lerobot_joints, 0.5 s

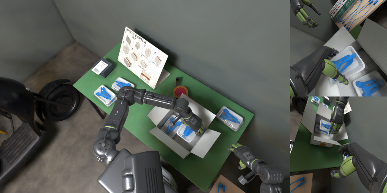R joints 45 68 -28 112 98 -79 -24, 421 -276 268, 0 1 -100, 50 87 1, 71, tips 15 4 124, 21 89 126, 4 90 125, -13 91 122, -28 92 108. L joints 78 27 -80 99 87 -64 -24, 447 -9 193, 11 10 -99, 2 100 10, 96, tips 14 11 123, 21 -105 124, 4 -103 125, -13 -104 122, -27 -96 107. Torso joints 450. Base. Camera 47 -91 1311, 32 34 -89, 63 -77 -7
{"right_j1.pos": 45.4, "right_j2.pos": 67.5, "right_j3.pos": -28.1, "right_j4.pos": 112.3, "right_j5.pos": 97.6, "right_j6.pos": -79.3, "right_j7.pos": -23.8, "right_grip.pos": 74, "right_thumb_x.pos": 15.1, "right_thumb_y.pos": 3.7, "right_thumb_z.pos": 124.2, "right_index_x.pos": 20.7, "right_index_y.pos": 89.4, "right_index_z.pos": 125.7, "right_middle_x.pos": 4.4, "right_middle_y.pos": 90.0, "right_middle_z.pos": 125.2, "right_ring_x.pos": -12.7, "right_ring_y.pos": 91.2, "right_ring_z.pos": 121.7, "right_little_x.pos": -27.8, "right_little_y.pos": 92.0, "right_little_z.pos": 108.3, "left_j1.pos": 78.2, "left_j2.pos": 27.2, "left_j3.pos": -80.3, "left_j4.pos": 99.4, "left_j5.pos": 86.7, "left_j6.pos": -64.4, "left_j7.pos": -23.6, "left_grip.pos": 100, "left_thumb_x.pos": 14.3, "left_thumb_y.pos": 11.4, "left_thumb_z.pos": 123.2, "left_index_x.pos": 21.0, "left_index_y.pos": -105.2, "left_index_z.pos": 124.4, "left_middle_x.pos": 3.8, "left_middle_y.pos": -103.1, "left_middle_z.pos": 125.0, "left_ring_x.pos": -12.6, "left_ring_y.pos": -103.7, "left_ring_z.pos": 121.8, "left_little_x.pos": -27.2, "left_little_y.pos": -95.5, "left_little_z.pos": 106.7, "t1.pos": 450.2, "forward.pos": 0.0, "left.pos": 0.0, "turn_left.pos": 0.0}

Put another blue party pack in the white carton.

{"right_j1.pos": 45.0, "right_j2.pos": 67.6, "right_j3.pos": -28.1, "right_j4.pos": 112.3, "right_j5.pos": 97.5, "right_j6.pos": -78.9, "right_j7.pos": -24.1, "right_grip.pos": 75, "right_thumb_x.pos": 15.3, "right_thumb_y.pos": 3.9, "right_thumb_z.pos": 124.1, "right_index_x.pos": 20.7, "right_index_y.pos": 89.6, "right_index_z.pos": 125.6, "right_middle_x.pos": 4.4, "right_middle_y.pos": 90.2, "right_middle_z.pos": 125.2, "right_ring_x.pos": -12.7, "right_ring_y.pos": 91.0, "right_ring_z.pos": 121.7, "right_little_x.pos": -27.9, "right_little_y.pos": 92.7, "right_little_z.pos": 107.6, "left_j1.pos": 68.1, "left_j2.pos": 26.3, "left_j3.pos": -86.0, "left_j4.pos": 94.1, "left_j5.pos": 78.9, "left_j6.pos": -54.6, "left_j7.pos": -28.5, "left_grip.pos": 89, "left_thumb_x.pos": 15.4, "left_thumb_y.pos": 2.3, "left_thumb_z.pos": 126.3, "left_index_x.pos": 20.3, "left_index_y.pos": -99.6, "left_index_z.pos": 126.2, "left_middle_x.pos": 3.8, "left_middle_y.pos": -102.1, "left_middle_z.pos": 126.0, "left_ring_x.pos": -12.6, "left_ring_y.pos": -103.6, "left_ring_z.pos": 121.9, "left_little_x.pos": -27.8, "left_little_y.pos": -98.0, "left_little_z.pos": 105.1, "t1.pos": 452.6, "forward.pos": 0.1, "left.pos": 0.0, "turn_left.pos": 0.0}
